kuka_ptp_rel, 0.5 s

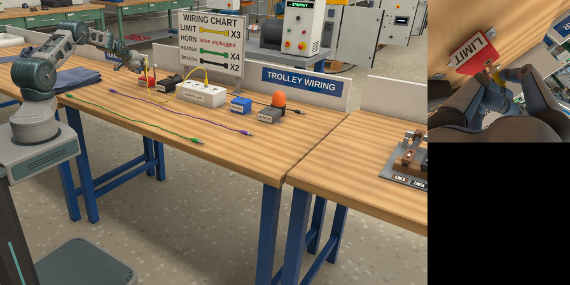R joints -50 34 58 62 6 8 1, 864 284 942, 78 11 -61, 60 13 79, 0, tips 0 21 129, 13 0 156, 0 -19 96, -16 0 157. Torso joints 593. Base. Camera -477 -1098 1468, 73 50 -46, 57 -82 0

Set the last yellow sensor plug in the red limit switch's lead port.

PTP_REL {A1 0.12, A2 -0.55, A3 1.39, A4 -0.44, A5 0.80, A6 -0.96, A7 0.08}
